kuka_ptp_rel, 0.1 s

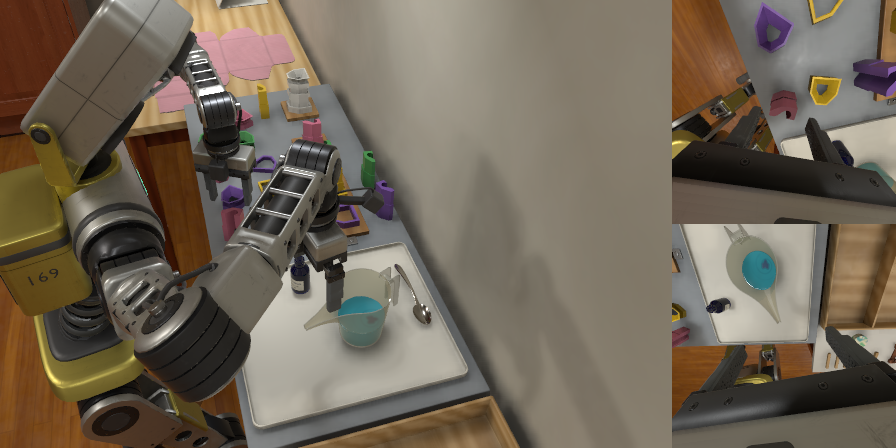R joints -4 123 27 127 -51 86 -135, 294 -276 1122, 0 0 -100, 0 -100 0, 110. L joints 89 39 -84 135 94 -94 -34, 283 106 983, 0 0 -100, 77 -64 0, 63. Torso joints 415. Base. Camera 45 -815 1806, 33 63 -70, 89 -46 1

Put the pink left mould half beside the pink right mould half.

L: PTP_REL {A1 -0.24, A2 -0.05, A3 -0.19, A4 0.19, A5 -0.36, A6 0.11, A7 0.22}
